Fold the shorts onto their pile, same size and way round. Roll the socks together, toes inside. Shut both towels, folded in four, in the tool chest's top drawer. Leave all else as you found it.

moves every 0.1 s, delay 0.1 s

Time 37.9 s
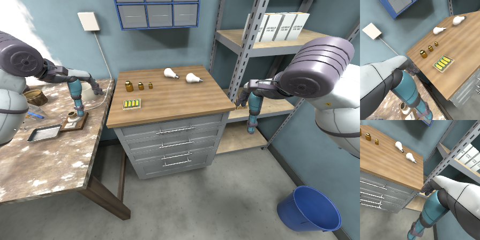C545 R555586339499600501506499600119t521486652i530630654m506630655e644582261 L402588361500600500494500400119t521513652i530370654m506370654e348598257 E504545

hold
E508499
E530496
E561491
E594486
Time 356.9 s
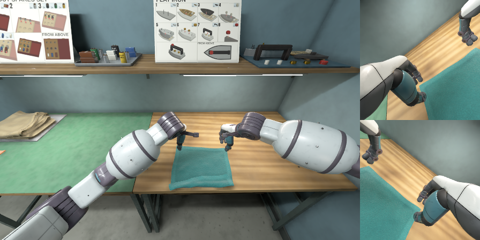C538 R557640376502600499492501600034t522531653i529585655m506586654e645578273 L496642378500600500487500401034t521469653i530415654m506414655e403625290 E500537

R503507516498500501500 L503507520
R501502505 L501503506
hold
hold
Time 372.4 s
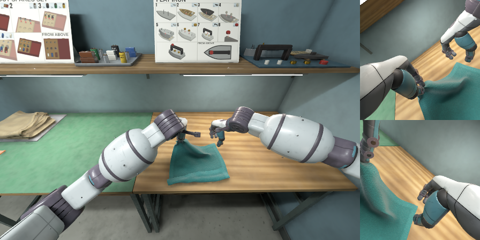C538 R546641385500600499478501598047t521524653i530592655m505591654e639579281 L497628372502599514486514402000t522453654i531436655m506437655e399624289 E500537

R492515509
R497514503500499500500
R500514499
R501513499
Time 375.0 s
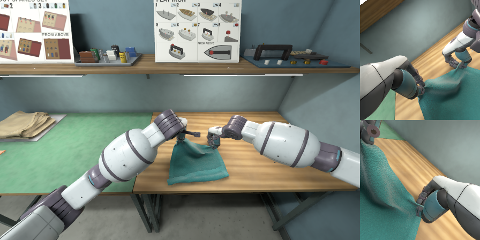C538 R544653385501600497474503597008t522548650i530574652m506578653e636584283 L497628372502599514486514402000t522453654i531436655m506437655e399624289 E500537

R501502497t501504499i500495499m500497499
Rm500497500
Rt501504499i500495499m500497500
hold
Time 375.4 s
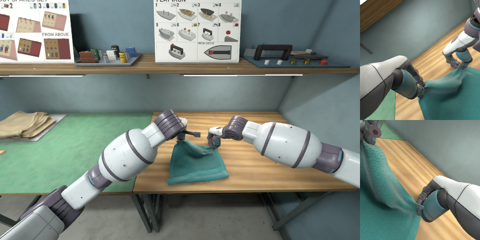C538 R545653384501600497474503597003t522549650i530572653m506574653e636584283 L497628372502599514486514402000t522453654i531436655m506437655e399624289 E500537

Rt501505499i500495499m500497499
Ri500494498
Rm500497499
Rt501506498
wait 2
Rt501509497i499492497m500497499
R500502499t502515495i499488496m500495498
Rt502516494m500494498
Ri500487495
R501501499t502516494m501494498
Ri500486495
R500500499
Rt502517494m500494498
hold
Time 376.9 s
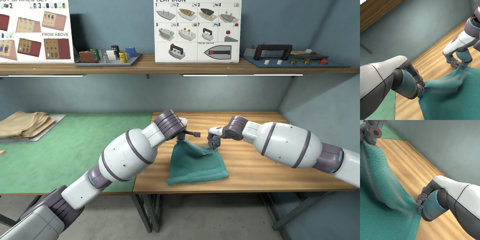C538 R545653383501600497474503597001t522550651i530571654m506571653e636584282 L497628372502599514486514402000t522453654i531436655m506437655e399624289 E500537

R500500500i499486495
Rt502518493m500493497
Ri499485494
hold
R500498500
R500494500
R500491500i499485494
R500490500
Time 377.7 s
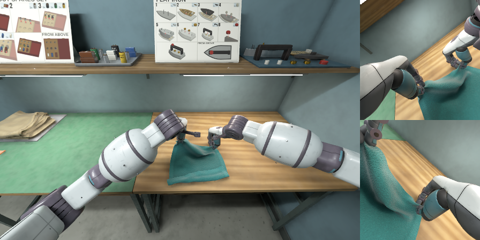C538 R545652383501600497474503597000t522550651i530571654m506570653e636583282 L497628372502599514486514402000t522453654i531436655m506437655e399624289 E500537

R502489498500501500500
R505486494502502501500
R508483491503503501500
R508482489504504501500e512491489
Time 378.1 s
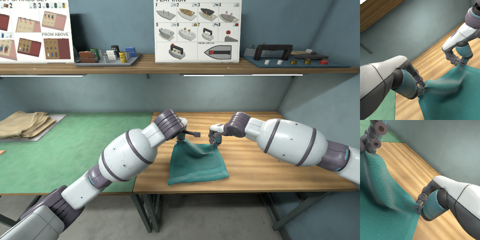C538 R546646382501600498476502597000t522550651i530571654m506570653e638582281 L497628372502599514486514402000t522453654i531436655m506437655e399624289 E500537

R508483490504504501500
R507483490503504501500
R508481490504504501500
R507478489505505500500
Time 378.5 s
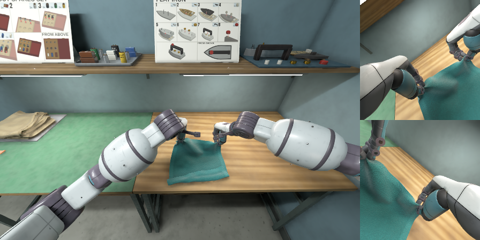C538 R549638378499600504482496598000t522550651i530571654m506570653e643578276 L497628372502599514486514402000t522453654i531436655m506437655e399624289 E500537

R508475488505506500500
R507474488505506501500
R506481490504504501500
hold
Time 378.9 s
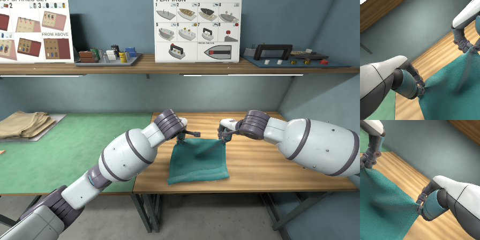C538 R552628373499599512490488599000t522550651i530571654m506570653e648576270 L497628372502599514486514402000t522453654i531436655m506437655e399624289 E500537

R501499500
hold
hold
hold
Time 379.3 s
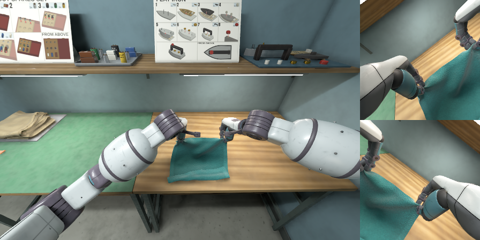C538 R553626372498599514491486599000t522550651i530571654m506571653e649575268 L497628372502599514486514402000t522453654i531436655m506437655e399624289 E500537

hold
R500489497502500500500e503493498 L500489497502500499500
R501477494505500500500e506489494 L500478495505500499500
R501472493506500500500 L500472493506500499500
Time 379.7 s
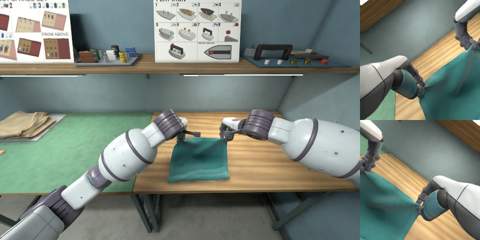C538 R553624372499599515491485599000t522550651i530571654m506570653e649574268 L497626372502599515486515402000t522453654i531436655m506437655e399624289 E500537

R501474492505500501500 L500474492505500500500
R501474493505500501500 L500474493505500500500e497492506
R502473495505500500500 L500474494505500499500
R501473496506500500500 L500474495506500499500
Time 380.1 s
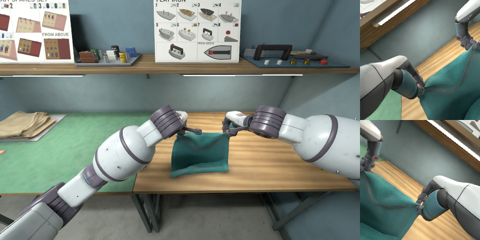C538 R554611369498597524491476597000t522550651i530571654m506571653e653569264 L497613369503597524487525404000t522453654i531436655m506437655e397620292 E500537

R499474496507500501500 L499474496506500499500
R500474496507500501500 L499474496506500499500
R501475497506500501500e505491494 L500474497507500499500
R501475497506500501500e504491495 L500475497507500500500e498492506
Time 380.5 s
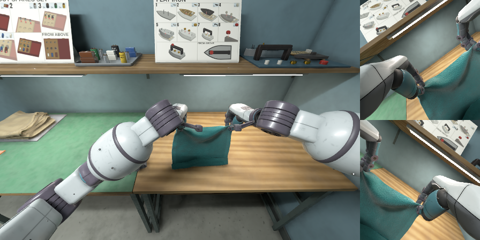C538 R554601368497595533492467594000t522550651i530571654m506571653e655567262 L496603368505595532487532406000t522453654i531436655m506437655e397619293 E500537

R500474498507500500500e504493495 L500474497507500500500e498491506
R500472499508500500500e503494496 L500472499508500499500e499491506
R500470500509500501500e503494496 L500471501508500498500e499492506
R500470501509500501500e503495496 L500470501509500498500e499492507
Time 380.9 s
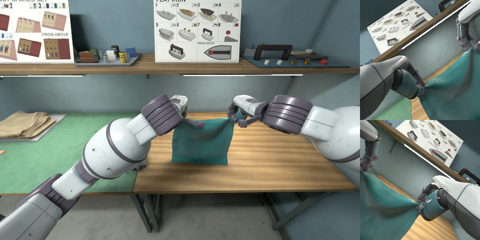C538 R554589367497591542492458590000t522550651i530571654m506571653e656564259 L497591367506590543487543411000t522453654i531436655m506437655e397615295 E500537

R500472502509500501500e502496497 L500471501509500499500e500492506
R500482501 L500483501
R500494501502500500500
hold
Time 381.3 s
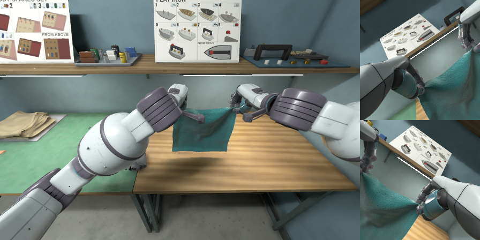C538 R554577368495585552493448585000t522551651i530571654m506571653e657562258 L497579368507585552488553416000t522452654i531436655m506437655e397612298 E500537

R500501500
hold
R500500500 L500500500501500500500
R500505507503500501500 L499502507503500499500
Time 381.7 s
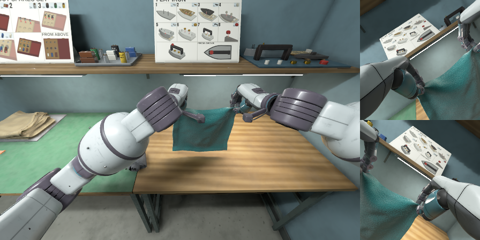C538 R554577368496585553492447585000t522551651i530571654m506571653e657562258 L497579368507585552488553416000t522452654i531436655m506437655e396612298 E500537

R501510516505500501500 L499505516505500499500
R501514522506500500500 L500507522506500499500
R500514523507500500500 L500507523507500499500m501510495e495504494
R500515519506500501500i499484494 L500508519506500499500e494504493
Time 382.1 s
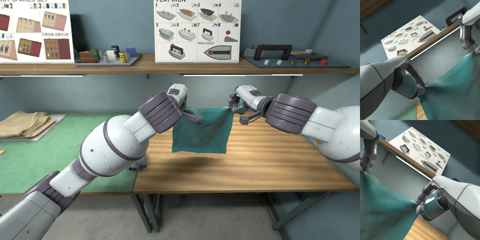C538 R554581374495582557493442581000t522551651i530571654m506571654e656566259 L497581374508582557489558419000t522452654i531436655m506437655e395614296 E500537

R500515515505500501500 L499510515505500499500e496505493
R500516513505500500500 L500511513504500499500
R500517512504500500500m501493497 L500512513504500499500
R501518502499500500500e499504499 L500515502500500500500
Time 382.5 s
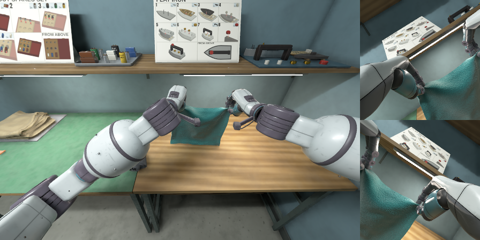C538 R554587382494577564493436577000t522551651i529571654m506571654e654572261 L496585382509577563489564424000t522452654i531436655m506437656e394616293 E500537

R500521488494500500500e503498495 L500521488495500501500
R500520480493500499500t502518493e504497493 L500521480493500501500
R500519479493500499500e504498493 L500519480493500501500
R500517481493500500500e503498493 L500516482493500501500
